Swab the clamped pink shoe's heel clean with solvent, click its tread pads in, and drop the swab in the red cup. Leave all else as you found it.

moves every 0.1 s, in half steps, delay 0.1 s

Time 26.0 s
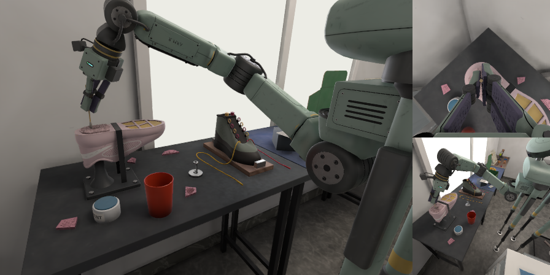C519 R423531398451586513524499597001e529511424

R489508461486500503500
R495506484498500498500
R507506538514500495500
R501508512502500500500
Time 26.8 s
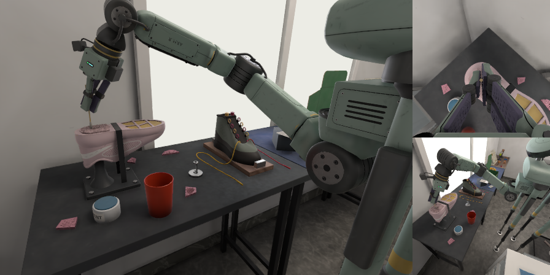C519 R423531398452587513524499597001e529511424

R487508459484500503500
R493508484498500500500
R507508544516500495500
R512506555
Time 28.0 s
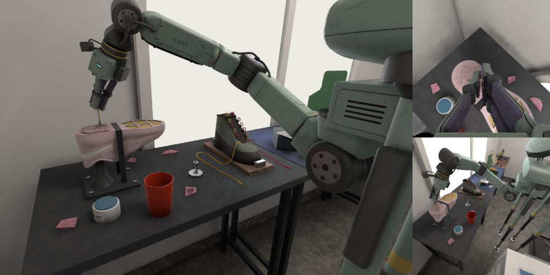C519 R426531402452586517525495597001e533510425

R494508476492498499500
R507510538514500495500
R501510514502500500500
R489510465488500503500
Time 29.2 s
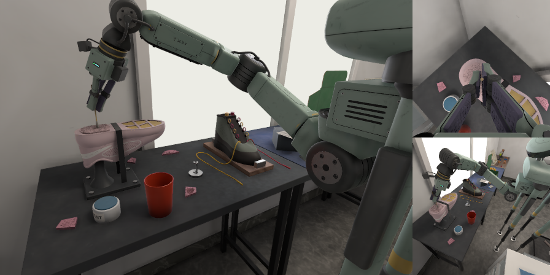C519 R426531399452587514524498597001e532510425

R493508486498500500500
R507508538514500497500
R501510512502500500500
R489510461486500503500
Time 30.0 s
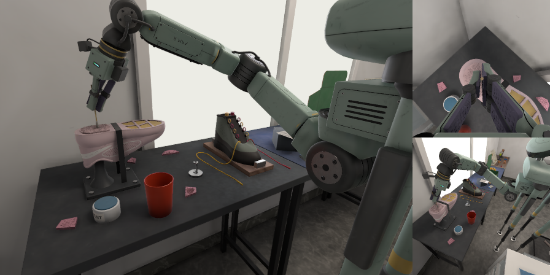C519 R426531399452586514524498597001e533510425

R493508486498500500500
R507508540514500495500
R501508514502500498500
R489508463488500503500
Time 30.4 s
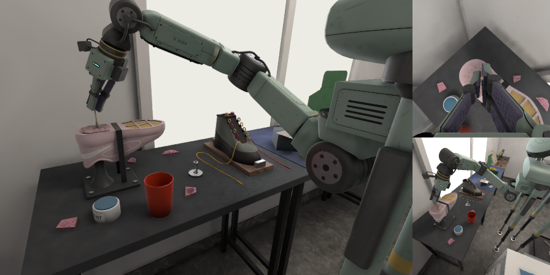C519 R426531400452587514524498597001e532510425

R495506488498500500500
R507506538514500497500
R501506512502500500500
R489508463486500503500
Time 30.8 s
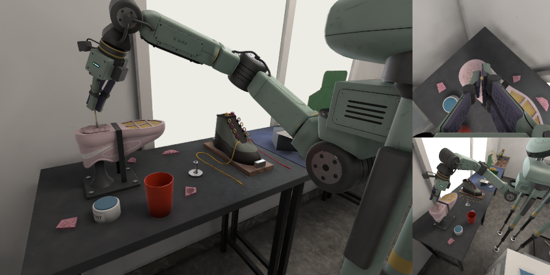C519 R425531400451586514524498597001e533509425

R493506488498500498500
R507506538514500495500
R501508512502500500500
R489508461486500503500
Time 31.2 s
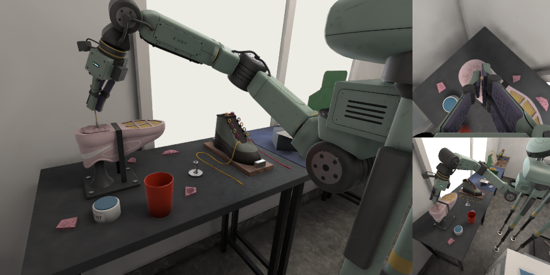C519 R425531400452587514525498597001e532509425

R493506486498498500500
R507506538514500497500
R501508514502500500500
R489508463488500503500
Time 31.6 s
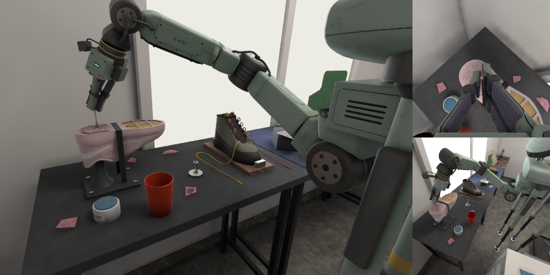C519 R425531400451586513524499597001e533509425

R493508486498500498500
R507508538514500495500
R501508512502500500500
R489508463488500503500
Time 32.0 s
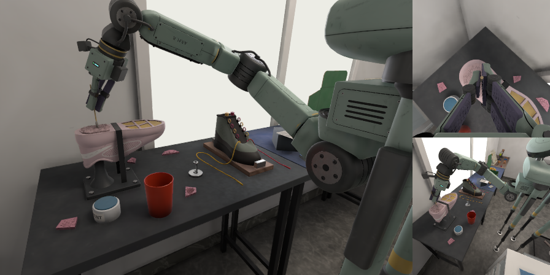C519 R425531400452586513524499597001e533509425

R493506486498500500500
R505506538512500495500
R501508512502500498500
R489508459488500503500
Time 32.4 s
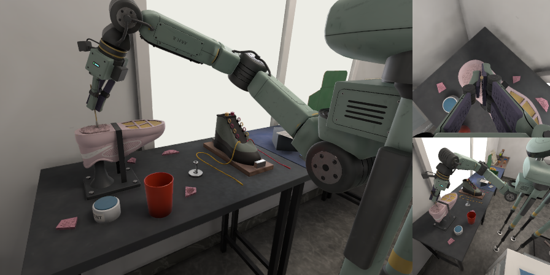C519 R425531400452587513524498597001e533509425

R495506484498500500500
R507506536512500497500
R501506514500500500500
R487506463486500503500
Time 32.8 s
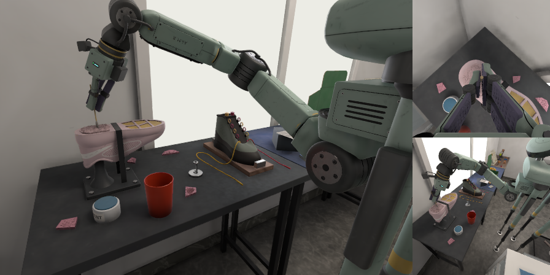C519 R425531400451586514524498597001e533509424

R493506486498500498500
R507506536514500495500
R501508512504500500500
R489508461488500503500
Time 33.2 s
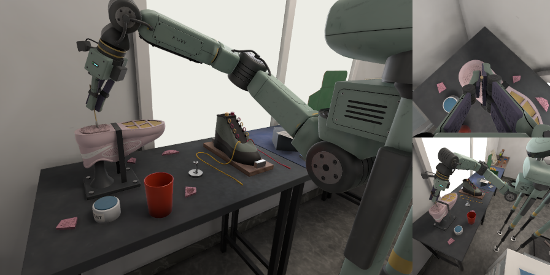C519 R425531400452587513524498597001e532509424

R495506486498500500500
R507506538512500497500
R501508514502500500500
R487508461486500501500
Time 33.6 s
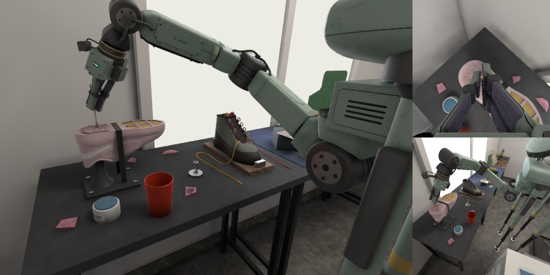C519 R425531400451586514524498597001e533509425

R493506484498498498500
R509506543516500497500
R512506555516500497500
hold
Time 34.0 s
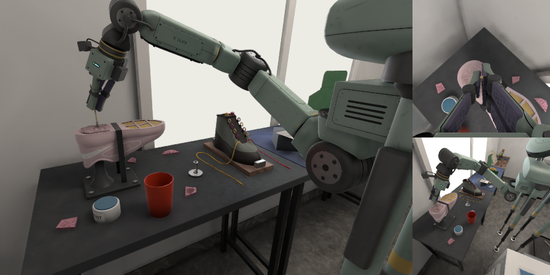C519 R425531402451586515524497597001e533508425

hold
hold
R512492501500506498500e498506502
R530478500498512498500e501512508
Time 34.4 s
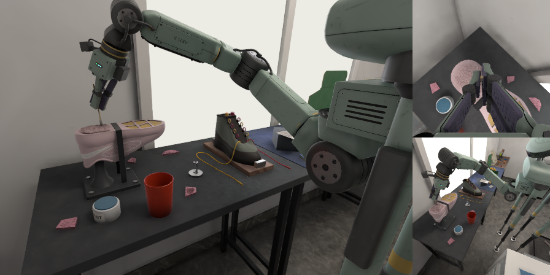C519 R426531403453587517525494597001e534508425

R558470496498514498500e511516517
R582472496498516496500e532508524
R594482499496518496500
R598488499496518496500
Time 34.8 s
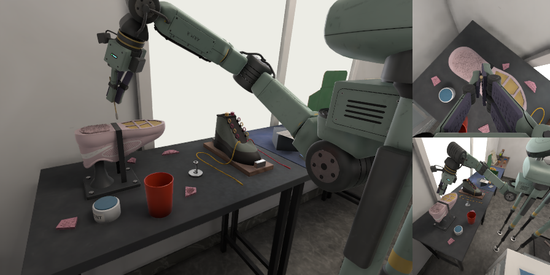C519 R440525403456587521535496593001e537511428

R598498503498518496500
R597508507498518496500
R593524515498520496500
R588540521498520498500e568520527
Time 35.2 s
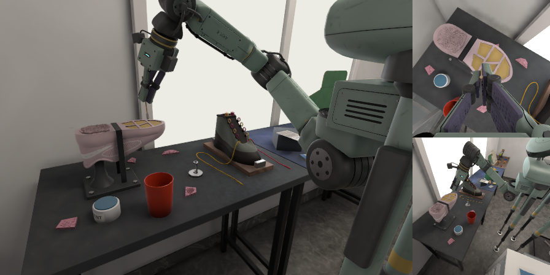C519 R462526404460588525548497588001e552509434

R580552526498520500500e576520524
R575562530500520500500e580520520
R569564533500520500500
R563568533500518502500
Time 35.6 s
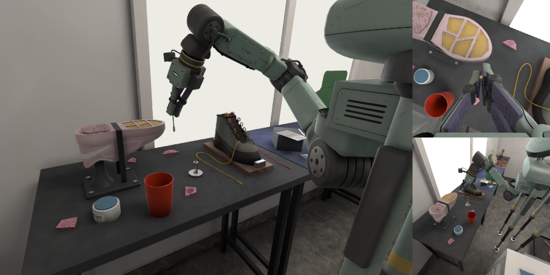C519 R479538410463588531561498579001e569513439

R557572534500518502500
R555576532502518502500
R542576525502518504500
R529572518500518504500
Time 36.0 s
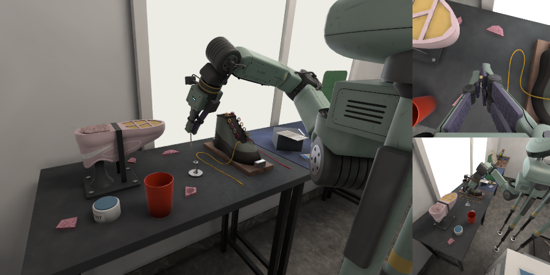C519 R491554417465586537571499570001e584522442

R517556509500514502500
R506536504500508502500
R500516500
R500504500500502500500
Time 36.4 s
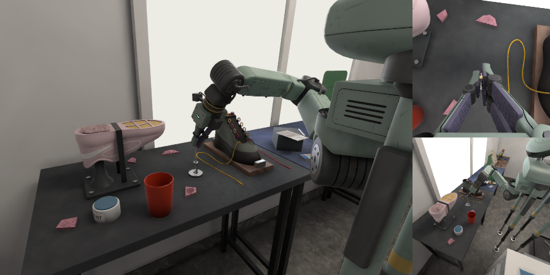C519 R494565419467586540577500564001e589526443

hold
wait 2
R500502498
R500506498
R500510498
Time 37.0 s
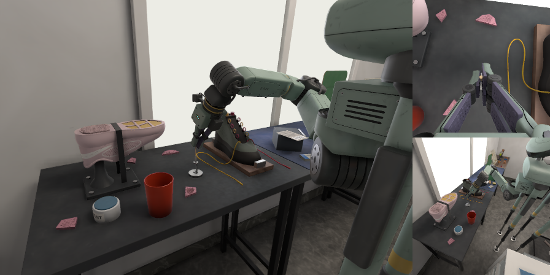C519 R494565419467586540578500563001e589526443

R500512500
R500512500
R500510500e496514504
R500510500e498514504
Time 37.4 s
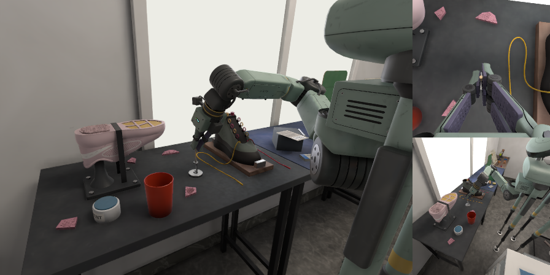C519 R494567419467586540578500563001e589527443

R500512500e498504500
R500512500
R500510500
R500512500
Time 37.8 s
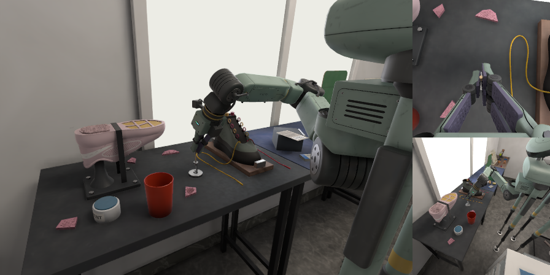C519 R494570419467586540578500563001e589529444

R500512500
R500510500
R500510500
R500512500
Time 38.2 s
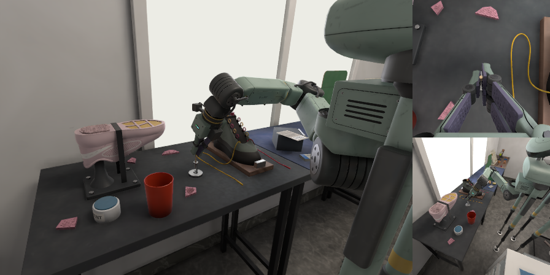C519 R494572419467586540578500563001e589530444

R500512500
R500510500
R500510500
R500510498
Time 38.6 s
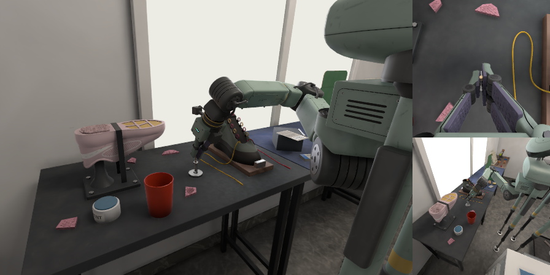C519 R494574419467586540578500563001e589531444

hold
R500500500
hold
hold
R500500500500500500527
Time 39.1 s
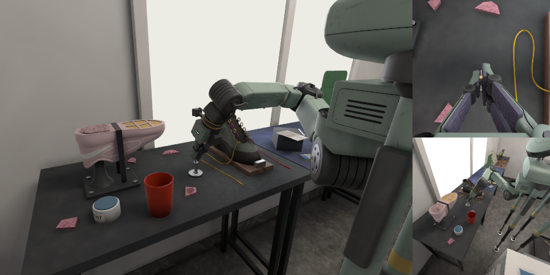C519 R494576418467586540578500563001e589532445

hold
hold
hold
hold
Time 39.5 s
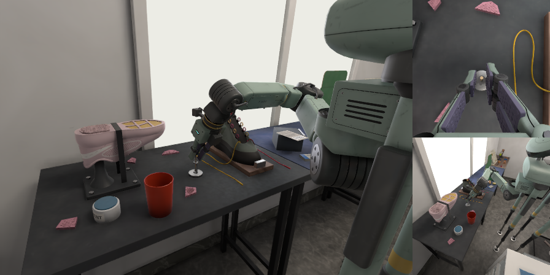C519 R494576418467586540578500563016e589532445

hold
hold
hold
hold
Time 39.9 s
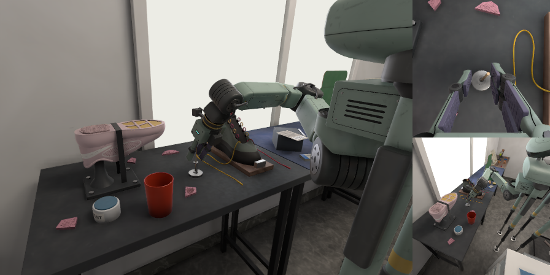C519 R494576418467586540578500563033e589532445

hold
R500476500
R500452500
R500440500
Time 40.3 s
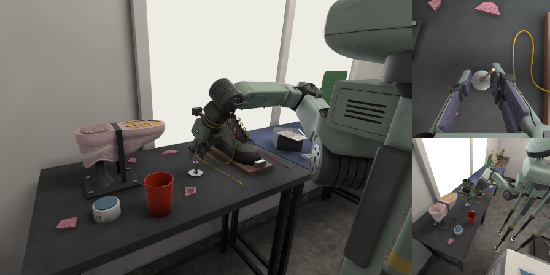C519 R494575418467586540578500563033e589531444

R500434500
R500436500500498498500
R500444496500494494505
R502464476497486486500
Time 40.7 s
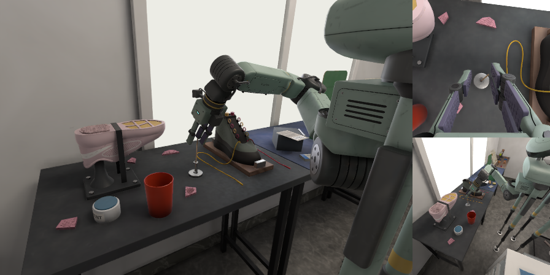C519 R494560418467586540577500564033e589524443

R505482456496478478510
R505498437494472476500e452486498
R504508425492470477508e444494500
R499522428492470477500
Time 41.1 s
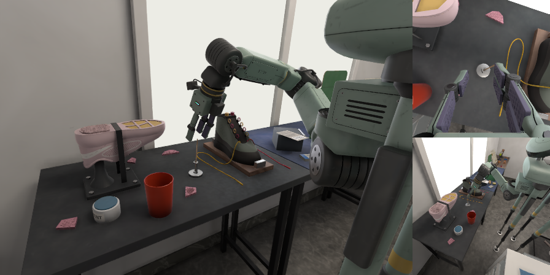C519 R495555409474591533566492575043e582520442

R493530438490472479509
R490542451486470479500
R485554461487470481509
R484564471485470481500e464532507
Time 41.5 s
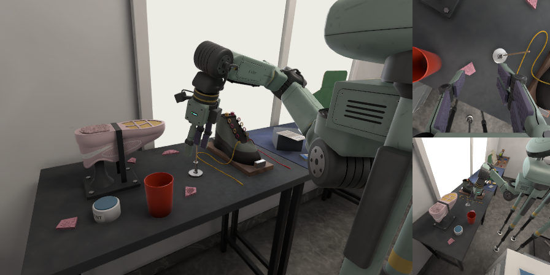C519 R494561396484596521545488588056e570521442

R484568479485470483505e478522504
R489572487485472485500e486530507
R493574492485472485500
R498560496487478489500
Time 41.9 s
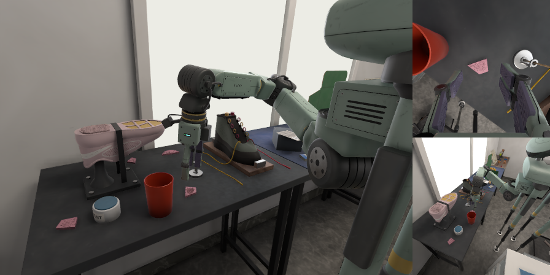C519 R491574391493599509526493596064e563527443

R500538498491486493500
R502516500
R500504500
R500500500
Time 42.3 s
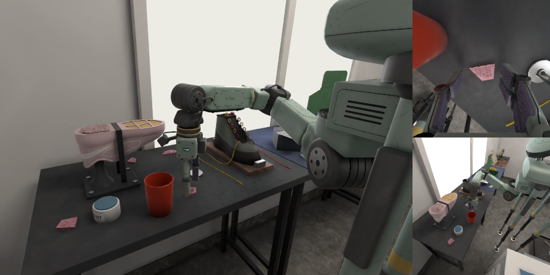C519 R491585390500600500511500599064e562534445

hold
R500502500500500500497
R500510500500500500497
R500518500
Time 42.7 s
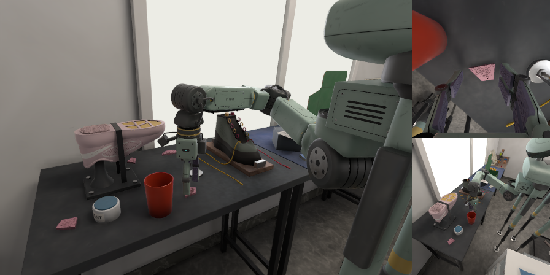C519 R491586390500600500511500599061e562534445

R500520502500502500500
R500518500
hold
R500502500
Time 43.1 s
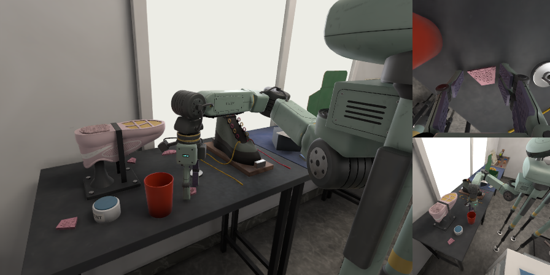C519 R491590390500600500512500599061e562536445

hold
R500500500500500500479
R500500500
hold
hold
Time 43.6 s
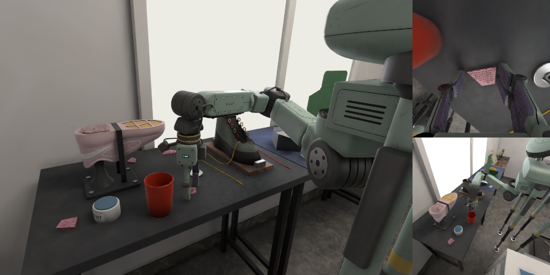C519 R491590390500600500512500599054e562536445

hold
hold
hold
hold
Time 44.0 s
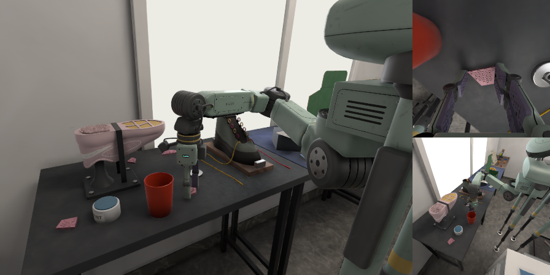C519 R491590390500600500512500599046e562536445

R500500500500500500492
hold
hold
hold
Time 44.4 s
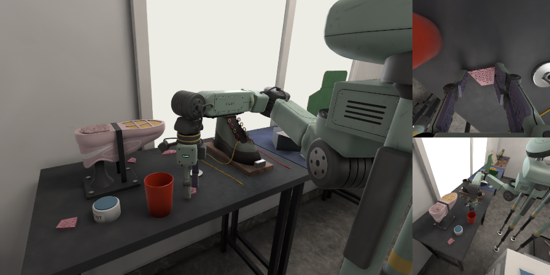C519 R491590390500600500512500599045e562536445

hold
R500500500500500500504
hold
hold
R500478500500498502500
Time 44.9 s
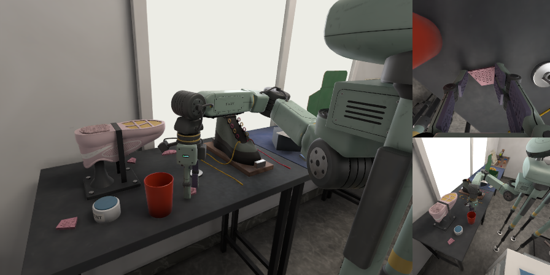C519 R491590390500600500512500599045e562536445

R498450500500494502500
R496424502500488500500
R492408507502484500500
R485404511502484500500
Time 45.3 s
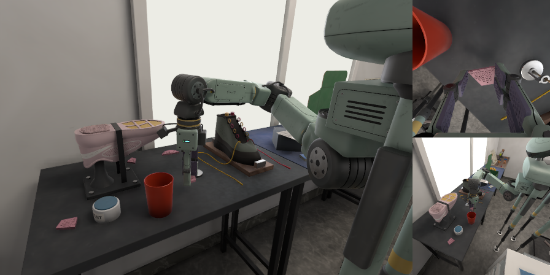C519 R490577391499600500506500600045e562531444

R479402518502484500500e494434478
R470402522502484500500e492432477
R464406527502486500500
R458412531500486500500
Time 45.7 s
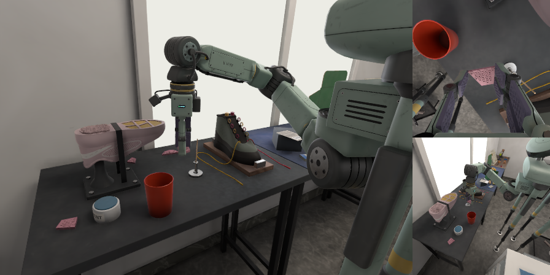C519 R485555395499600502494498600045e560519440

R453416536500484500500
R441432543502482502500
R429452547502482502500
R418474554500482500500
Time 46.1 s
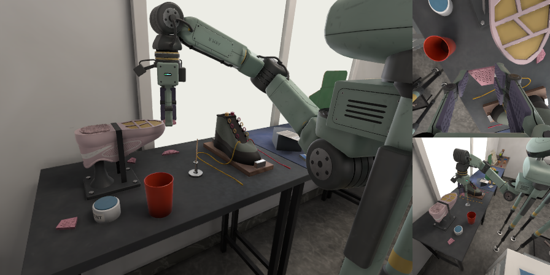C519 R473538403499600501481498598045e553512436

R414494557500484500500
R416510556500486500500
R424518550502486500500
R445526536502488500500
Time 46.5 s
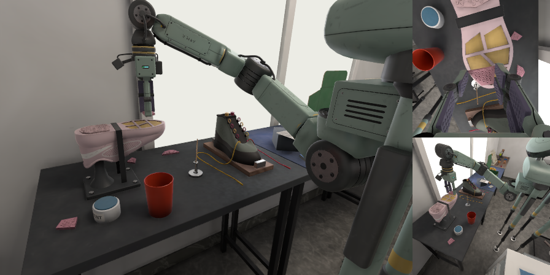C519 R456537415500600500469500595045e539513430

R469528520500492500500
R487518509
R494508502
hold
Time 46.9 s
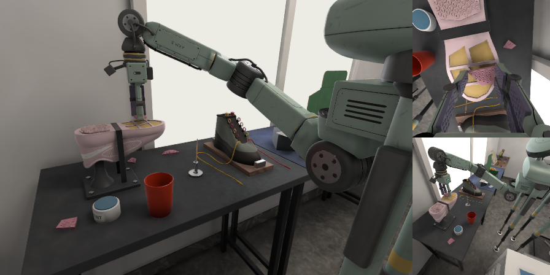C519 R450541419500600499464501593046e532515428

R500502500500500500490
hold
hold
R500506502
